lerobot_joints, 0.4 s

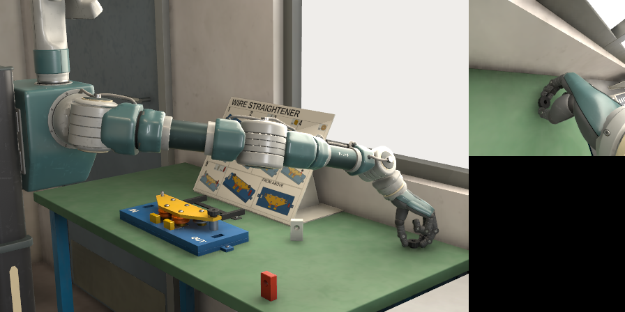R joints 81 42 -101 39 73 -45 45, 725 -470 16, -1 0 -100, 82 -58 -1, 24, tips 15 26 124, 24 64 126, 7 65 125, -10 41 63, -21 39 57. Torso joints 664. Base. Camera -572 -1427 602, 60 76 -23, 78 -62 -2
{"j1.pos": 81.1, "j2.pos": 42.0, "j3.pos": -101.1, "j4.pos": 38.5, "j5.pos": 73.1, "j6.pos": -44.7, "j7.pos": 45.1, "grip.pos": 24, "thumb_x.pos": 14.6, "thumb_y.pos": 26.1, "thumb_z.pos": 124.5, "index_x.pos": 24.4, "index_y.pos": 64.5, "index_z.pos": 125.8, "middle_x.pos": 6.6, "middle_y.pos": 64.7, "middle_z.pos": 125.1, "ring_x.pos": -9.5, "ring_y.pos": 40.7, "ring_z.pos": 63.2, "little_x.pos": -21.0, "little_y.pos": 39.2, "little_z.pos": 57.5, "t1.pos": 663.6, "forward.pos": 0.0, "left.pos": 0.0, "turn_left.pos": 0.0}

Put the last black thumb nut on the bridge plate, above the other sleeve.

{"j1.pos": 84.0, "j2.pos": 44.5, "j3.pos": -100.8, "j4.pos": 43.8, "j5.pos": 71.8, "j6.pos": -47.6, "j7.pos": 45.8, "grip.pos": 9, "thumb_x.pos": 16.6, "thumb_y.pos": 40.0, "thumb_z.pos": 121.5, "index_x.pos": 22.4, "index_y.pos": 56.4, "index_z.pos": 123.8, "middle_x.pos": 6.5, "middle_y.pos": 60.5, "middle_z.pos": 123.3, "ring_x.pos": -10.5, "ring_y.pos": 40.6, "ring_z.pos": 58.5, "little_x.pos": -20.0, "little_y.pos": 39.2, "little_z.pos": 54.5, "t1.pos": 663.6, "forward.pos": 0.0, "left.pos": 0.0, "turn_left.pos": 0.0}
